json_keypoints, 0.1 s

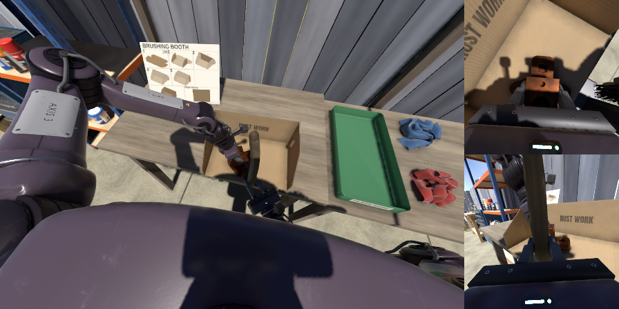R 347 -16 101, 79 61 0, 61 -79 0, 29. L 469 51 70, 18 -38 -91, -91 -42 0, 56. Base. Camera 123 14 677, 49 9 -87, 19 -98 0
{"right": {"points": [252.6, -89.5, 101.5, 332.3, 3.4, 101.5, 362.2, -34.8, 101.3]}, "left": {"points": [448.1, 96.7, 178.8, 435.0, 35.2, 69.8, 503.7, 67.3, 69.8]}, "base": [0.0, 0.0, 0.000]}

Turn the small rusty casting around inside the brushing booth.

{"right": {"points": [251.8, -90.5, 101.2, 340.3, -8.8, 101.5, 352.6, -24.6, 101.4]}, "left": {"points": [454.1, 78.1, 185.6, 430.0, 22.0, 77.1, 495.2, 33.3, 76.9]}, "base": [-0.1, -0.1, 0.000]}
